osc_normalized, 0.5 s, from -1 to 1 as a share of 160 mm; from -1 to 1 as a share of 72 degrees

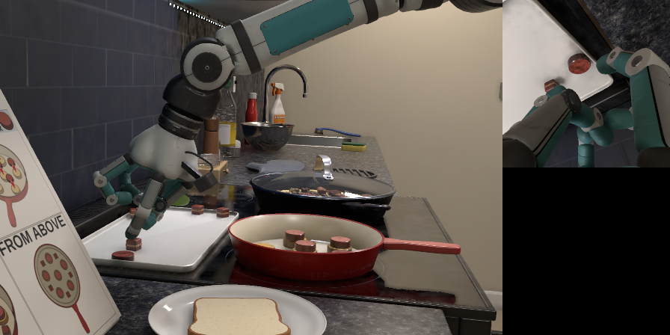R 858 143 69, 40 -1 -92, 92 -2 40, 39, tips 0 28 100, 29 -10 146, 16 22 108, -16 22 108, -29 -10 146. Base. Camera 562 963 282, 15 -98 -15, -99 -16 4

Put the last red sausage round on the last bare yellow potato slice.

[0.064, 0.000, -0.045, -0.002, 0.000, 0.010, 0.51, 0.000, 0.000, 0.000, 0.000, 0.000, 0.000, 0.000, 0.000, 0.000, 0.000, 0.000, 0.000, 0.000, 0.000, 0.000, 0.000, 0.000, 0.000]
